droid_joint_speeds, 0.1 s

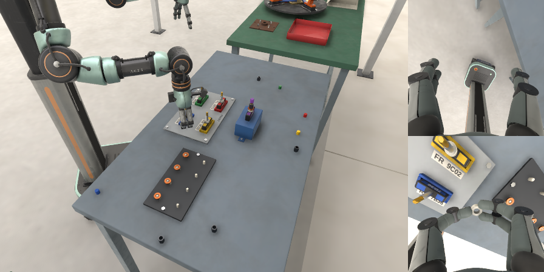R joints -3 30 94 26 -90 89, 404 -418 897, 0 -6 -100, 6 -100 6, 9, tips 0 -15 129, 12 11 131, -12 12 131. L joints 19 4 93 4 -111 108, 509 258 994, 0 0 -100, 31 -95 0, 126, tips 0 75 145, 12 -74 147, -12 -74 147. Torso joints 885. Base. Camera 330 -1106 1512, 15 70 -70, 98 -21 0

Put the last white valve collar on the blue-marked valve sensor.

[0.13, -0.78, 0.35, -0.86, -0.43, -0.44, 1.00, 0.000, 0.000, 0.000, 0.000, 0.000, 0.000, 0.000, 0.000, 0.000, 0.00, 0.00, 0.00, 0.00, 0.00, 0.00, 0.00, 0.000, 0.000, 0.000, 0.000, 0.000, 0.000, 0.000, 0.000, 0.000, 0.000, 0.000, 0.000, 0.00]
